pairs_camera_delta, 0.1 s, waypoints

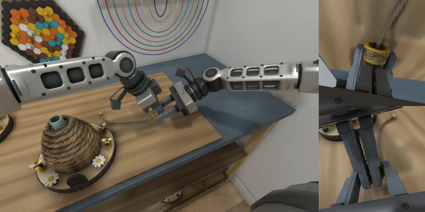R -5 23 502, -84 51 19, -24 -66 71, 36. L 6 14 496, 49 55 68, -25 -66 71, 3. Base. Head -24 43. Camera 416, 0 -73 -68

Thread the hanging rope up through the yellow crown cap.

R: position x=+1 y=-1 z=+0 rotation rx=+0.0 ry=+0.2 rz=+0.0 grip=-7 | L: position x=+0 y=+0 z=+0 rotation rx=+0.1 ry=-0.2 rz=+0.3 grip=-3 | base forward=+0 left=+0 turn_left=+0.0 | head pan=+0.1 tilt=+0.0
